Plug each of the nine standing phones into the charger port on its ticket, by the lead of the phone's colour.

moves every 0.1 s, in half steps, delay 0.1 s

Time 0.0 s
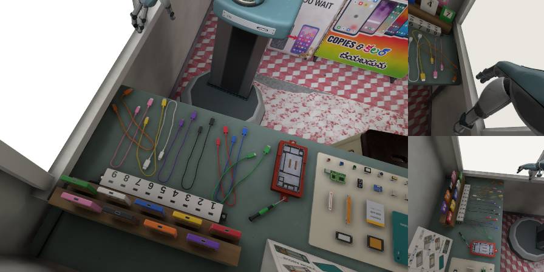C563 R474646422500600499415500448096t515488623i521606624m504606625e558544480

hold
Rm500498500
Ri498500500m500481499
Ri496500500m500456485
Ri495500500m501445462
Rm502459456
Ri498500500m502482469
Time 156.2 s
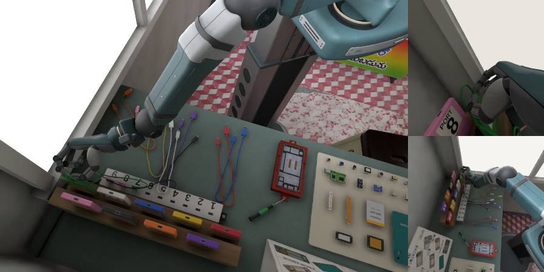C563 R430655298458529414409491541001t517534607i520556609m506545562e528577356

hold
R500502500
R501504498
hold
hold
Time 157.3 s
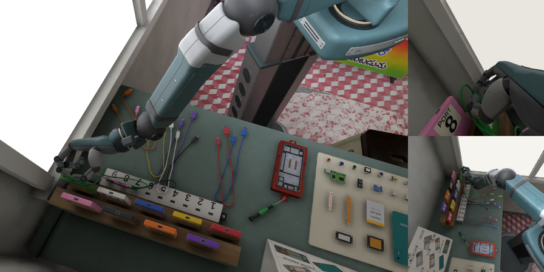C563 R430657298457528414410490542001t517534607i520557609m506545562e528580356

R500502497
R501502498
hold
hold
hold
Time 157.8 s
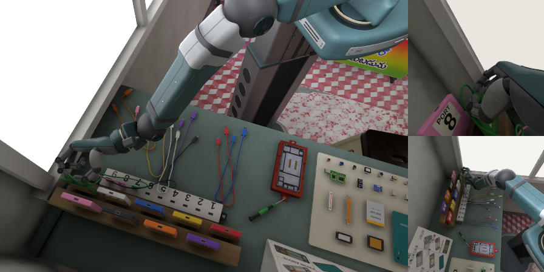C563 R430658298458528414410490541001t517534607i520557609m506545562e528580356

R498498499t501510495i501490494
hold
hold
R500500500
R500502500
R500504500
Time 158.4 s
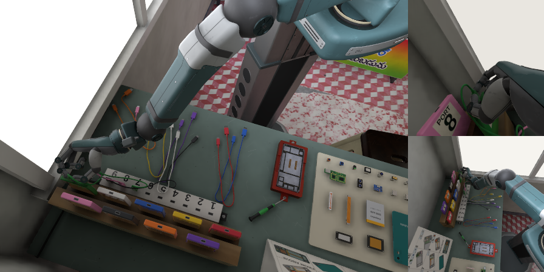C563 R430658298458528414410490541001t517534606i519557609m506545562e528580356

R500506500500500500500
R501508498t502511494i502489493
R501510498t502513493i502487492
R500510500t502515492i501485491
R502510501t502517490i500484489
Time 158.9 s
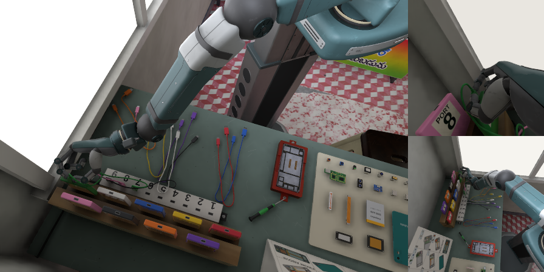C563 R430658297457528414410490541001t518535606i520557609m506545562e528582356

R503512500t502519489i502482487
Rt502521487i504480485
Rt502520488i504481487
Ri504481486
Rt502521487i504480485
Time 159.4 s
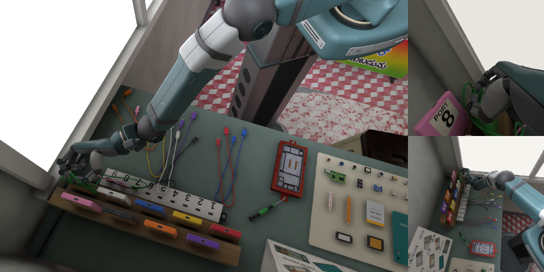C563 R430660297458528414409490541001t518535607i519557609m506545562e528582356

Rt502519489i504481487
R500500500t501517490i503483489
R500494500t501518490i503483488
R500488500t501517491i503484489
R500486503t501512493i502487492m500501499
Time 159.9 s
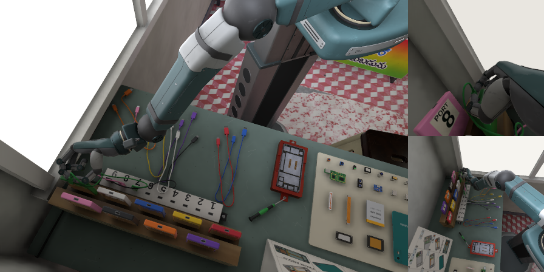C563 R430659297458528414409490541001t517535607i519557609m506545562e528581356

R502488507t501508496i501491495
R502490510
R504492511499502502500
R503496508m500499501
R503500503500500500500
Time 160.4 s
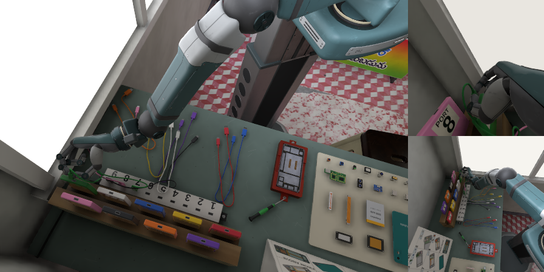C563 R431657300457527414410490542001t517534607i519557609m506545562e528578357

hold
R500500500
hold
R503500508
R508502515500502500500
R506508511
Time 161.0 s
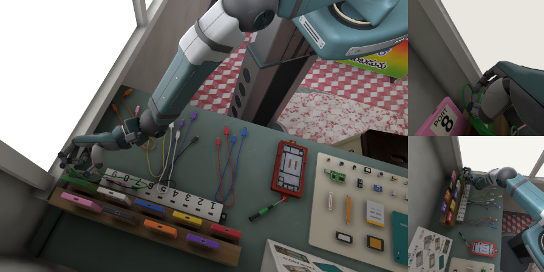C563 R432657302456528415410490543001t517534607i519557609m506545563e527577357

R505516504
R500514494
R496506489500498500500
R496502489
R496500489
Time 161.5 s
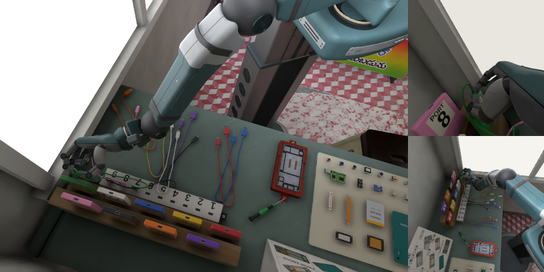C563 R431660300457528414410490542001t517534606i519557609m506545563e528580357

R496498489
R498498490
R500500494
R498500499500500500500
R500498503
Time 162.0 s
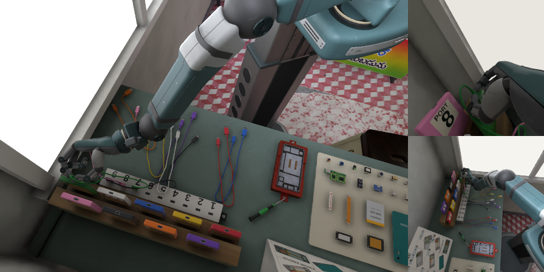C563 R431659298457528414410490542001t517534606i519557609m506545563e528581356

R502494504
R502486504
R500480503
R499484502
hold
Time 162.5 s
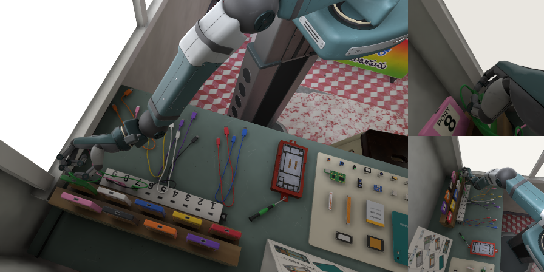C563 R431656299457528414410490542001t517534606i519557609m506545563e528577357

hold
hold
R500500497497500492500
R497502495493502483500
R495502493492502482500
R497502495493502483500
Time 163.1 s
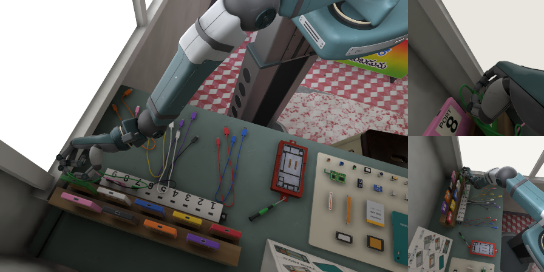C563 R431656298458528413410498543001t517534606i519557609m506545563e528576356

R498500496496502489500
hold
hold
hold
R508492512
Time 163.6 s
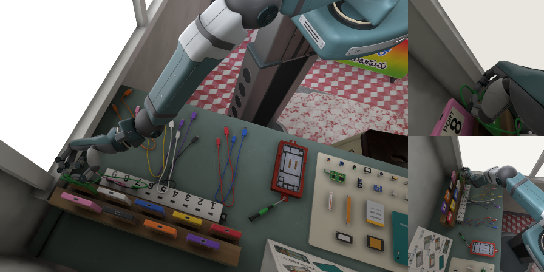C563 R430656298459528413410505544001t517534606i519557609m506545563e528575356

R518484526499502502500
R527482539497504503500
R536488547497504503500
R539492552500504503500t502510495i502490494
R538494551500504503500t502511495i502488493
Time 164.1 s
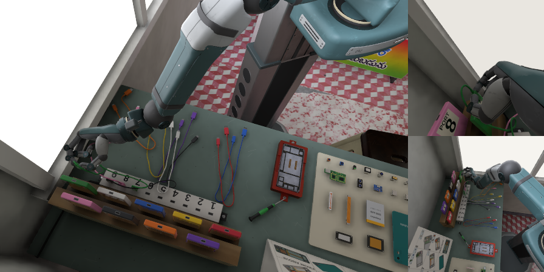C563 R438653308456527414412503547001t517535606i519557609m506545563e528565359

R533494542499504504500t502513493i502487491
R523496528t502514492i502486490
R511500515t502514493i502486491
R503500505t501509495i501490494
R502500501500500500500t501508496i502491495
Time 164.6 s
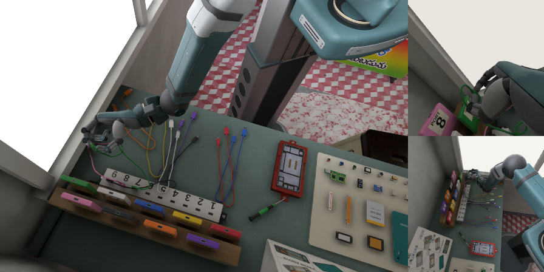C563 R443652315453526415413502549001t517534607i518557609m506545563e527562361

hold
hold
hold
hold
B503500500
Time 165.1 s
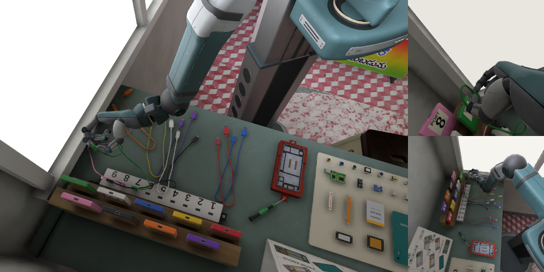C563 R443652315453526415413502549001t517534606i519556609m506545563e527562361

B515500500
B531500500
B545500500
B550500500
B549500500
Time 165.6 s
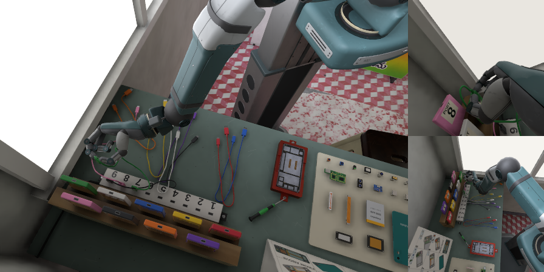C563 R448652301454526415413502548001t517534606i519556609m506545563e534562345

B540500500
B525500500
hold
R498498506
hold
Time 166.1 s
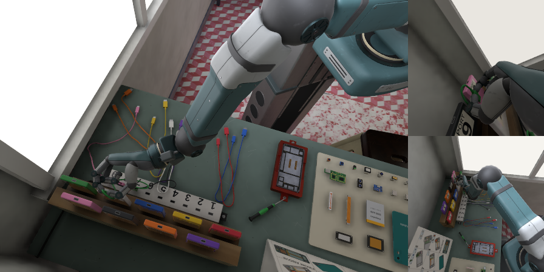C563 R453652288453526415413502549001t517534606i519556609m506545563e538562334

hold
hold
hold
hold
R486500507499502504500
